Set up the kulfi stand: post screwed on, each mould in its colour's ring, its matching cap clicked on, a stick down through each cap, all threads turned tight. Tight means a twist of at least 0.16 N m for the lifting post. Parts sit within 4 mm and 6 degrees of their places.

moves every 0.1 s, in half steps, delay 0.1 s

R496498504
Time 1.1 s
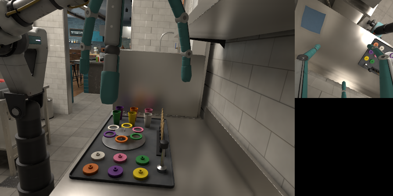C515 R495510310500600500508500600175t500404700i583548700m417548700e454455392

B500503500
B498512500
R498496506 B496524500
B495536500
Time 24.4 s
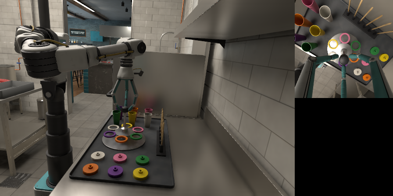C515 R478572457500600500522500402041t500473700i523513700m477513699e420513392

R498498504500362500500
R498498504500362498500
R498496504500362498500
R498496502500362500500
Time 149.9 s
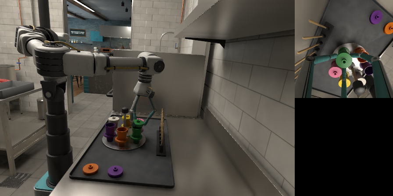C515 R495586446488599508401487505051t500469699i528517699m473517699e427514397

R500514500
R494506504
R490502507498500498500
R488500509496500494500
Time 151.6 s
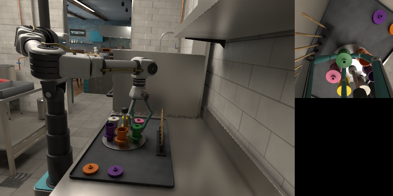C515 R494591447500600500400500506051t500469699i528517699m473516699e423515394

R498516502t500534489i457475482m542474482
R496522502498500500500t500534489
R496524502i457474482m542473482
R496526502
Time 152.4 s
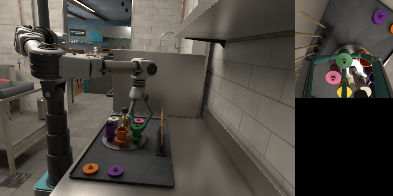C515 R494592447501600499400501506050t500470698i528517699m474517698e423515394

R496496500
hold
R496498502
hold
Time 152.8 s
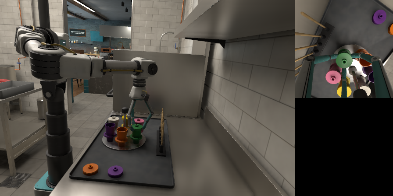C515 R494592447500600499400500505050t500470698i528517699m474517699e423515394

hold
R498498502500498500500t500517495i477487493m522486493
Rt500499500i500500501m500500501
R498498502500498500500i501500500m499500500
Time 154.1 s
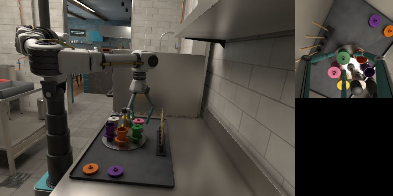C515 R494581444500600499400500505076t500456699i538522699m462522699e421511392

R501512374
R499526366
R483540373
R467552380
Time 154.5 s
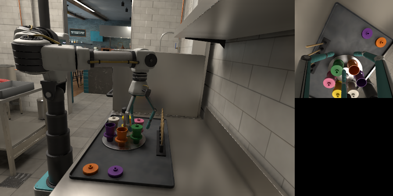C515 R495583423500600500400500505076t500456699i538522699m462523699e412510386

R450562391m499500500
R438566397
R435566409
R439560419
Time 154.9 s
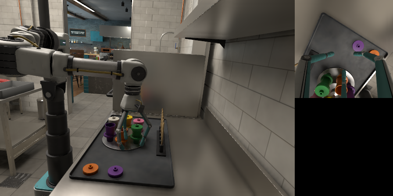C515 R487594404500600500400500505076t500456699i538522699m461522699e400511380

R450550437
R461538452
R474522471
hold
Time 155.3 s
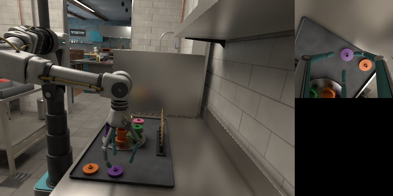C515 R479603393500600500400500505076t500456699i538522699m461522699e392512377

hold
hold
hold
R498518502t500505500i496497500m504497500
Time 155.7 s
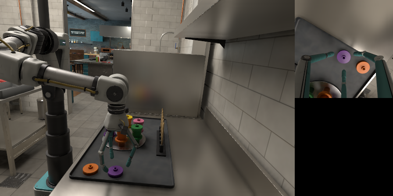C515 R478604392500600500400500505076t500456699i538522699m461522699e392512377

R498536502
R498546502t500505500i496497500m504498500
R500538502t500505500i496497500m504498500
R498522502t500505500i496498500m504498500
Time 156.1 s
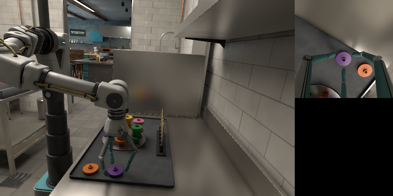C515 R478610392500600500400500505064t500462699i533519700m466519699e393514377

Rt500505500i495498500m504498500
Rt500505500i495498500m504498500
Rt500505500i496497500m504498500
Rt500501500i500499500m500500501
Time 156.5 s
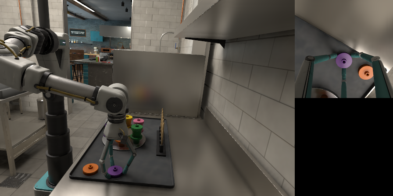C515 R478612392500600500400500505054t500468700i529517700m470518700e393515378

Rt500506499i492495498m508495499
Rt500512497i484491496m516490496
Rt500517495i478487493m522487493
R498490504
R498476504
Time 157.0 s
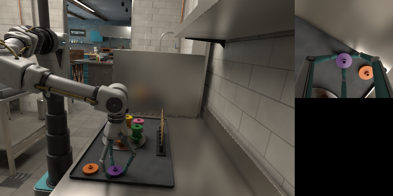C515 R478612392500600500400500505051t500470699i527516699m472517699e393514378

R497462514
R490454535
R481444561
R475432584
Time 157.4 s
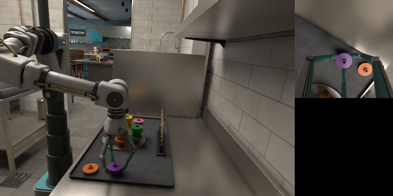C515 R477606395500600500400500505051t500470699i527516699m472517699e392513377

R469422598e494474494
R466420606
R466422610
R464426614502500502500
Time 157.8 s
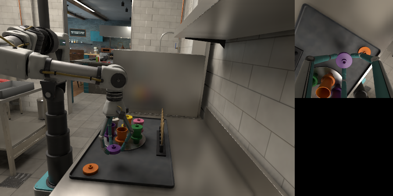C515 R472594411501600499400501505051t500470699i527516699m472517699e392509376

R464434618
R463444622
R463454620
R464460614
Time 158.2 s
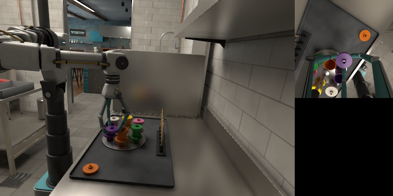C515 R467584431500600500400500505051t500470699i527516699m472517699e397508378

R469466598
R474472580
R481480555
hold
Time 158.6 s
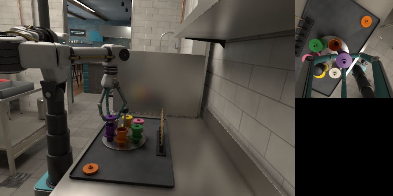C515 R462578446500600500400500505051t500470699i527516699m472517699e403509381

hold
hold
R498498502
hold
R498500502
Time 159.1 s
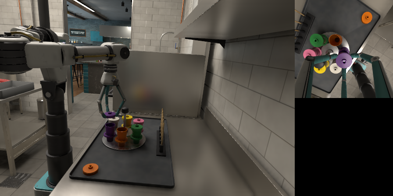C515 R461578449500600500400500505051t500470699i527516699m472517699e404509381

R498516498502500498500
R498532494506500496500
R496540492512500491500
R494538492515500489500
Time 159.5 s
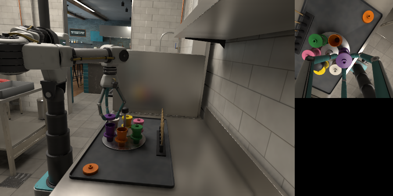C515 R461582448502600503400501505051t500470699i527516699m472517699e401510380

R492532494519500485500
R492526496521500485500
R494518498515500489500t500515497i479488494m520486493
R498512500510500493500
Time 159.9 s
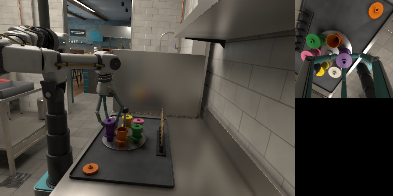C515 R461587447509599514401508506051t500470699i527516699m472517699e390510376

R502506506
R505504510500500500500
R505502512494500502500
R505502514490500507500
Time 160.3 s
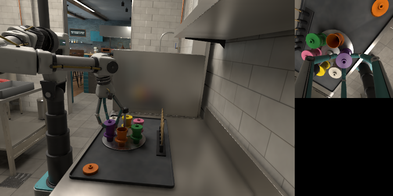C515 R461589448510598515401509506051t500469699i527516699m471516699e391511376

R507502514483500511500
R507502514479500513500e563504525
R505504512479500513500
R500506506483500511500
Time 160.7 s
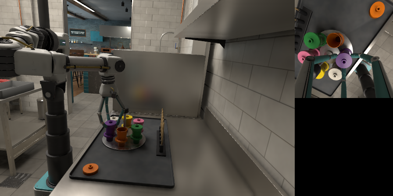C515 R462590449503600505400503505051t500469699i527516699m471516699e401512380

R496506502488500509500i479487494m521488494
R494504498
hold
R496500500
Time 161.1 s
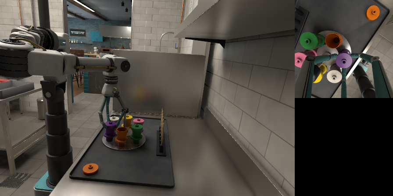C515 R462591449499600500400499505051t500469699i527516699m472517699e405513382

hold
hold
R498504502t500524493i468481488m532481488
R498510504t500532489i459476482m541475482
R498518504t500533490i458475482m542475482
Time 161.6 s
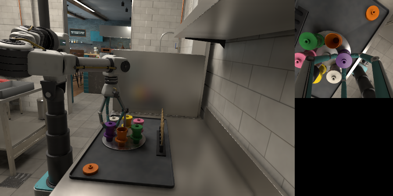C515 R461591449499600500400499505050t500470698i527516699m472517699e405513382

R498522504t500532490
R498524504m541473482
R498524502t500533489m541475483
hold
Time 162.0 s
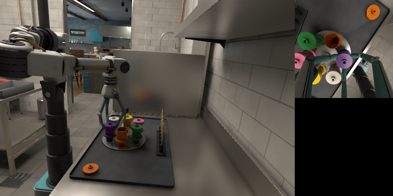C515 R461592449499600499400499505050t500471698i527517699m473517698e405513382

hold
R498508502500500500500
R498496502
R500494502
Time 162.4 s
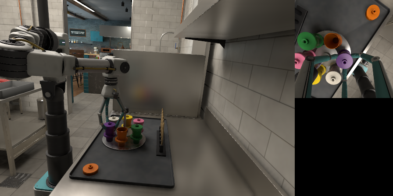C515 R461592449499600499400499506050t500472698i528517699m473519698e405513382

hold
hold
hold
Rt500530490i459475483m539475484
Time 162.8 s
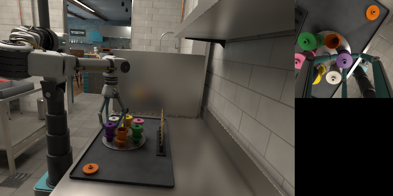C515 R462592448499600499400499505050t500471698i528517699m473518699e405513382

R498498504500498498500t500515496i480488494m519487494
Rt500499500i500500501m500500501
R496498504500498500500i501501500m499501500
R498496502500498500500t500499500i501501500m499501500
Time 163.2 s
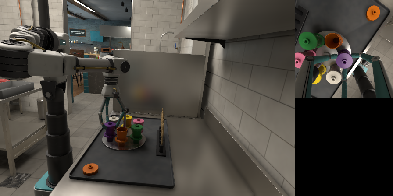C515 R462591449500600499400500505054t500469698i529518700m471520699e405513382

R498492502t500499500i501501500m499501500
R498484502t500497500i502501500m498501500
R498468502t500490501i507503500m492503500
R496456498t500489501i508504500m492503500
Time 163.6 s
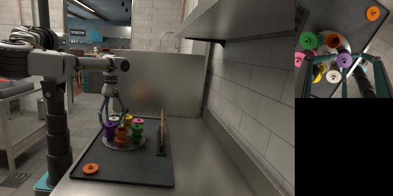C515 R462589449500600500400500504062t500464698i533520699m468521699e404512382

R481462483500502500500t500492501m494501500
R464478460500504500500t500496501i503501500
R448492433
R441502411
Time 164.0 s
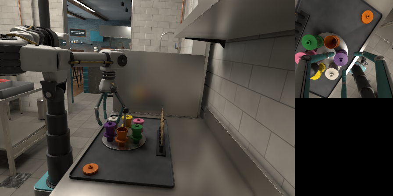C515 R457585443500600500400500505076t500455700i538522699m462522699e397510378

R450514397
R466526390
R488538387500500500500
R502546388
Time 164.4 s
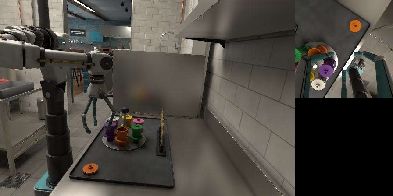C515 R451589424500600500400500506076t500455700i539522699m462522699e380506373

R510550387
R510552389
R510548395
R509544405
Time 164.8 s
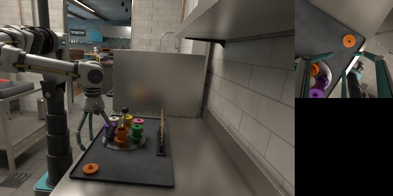C515 R453598406499600500400499506076t500455700i539522699m462522699e373505372

R508536423
R505526442
R502514466
hold
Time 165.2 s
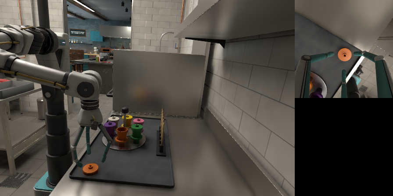C515 R454603394499600500400499506076t500455700i539522699m462522699e372505372

hold
R500498502
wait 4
R498496504
hold
hold
hold
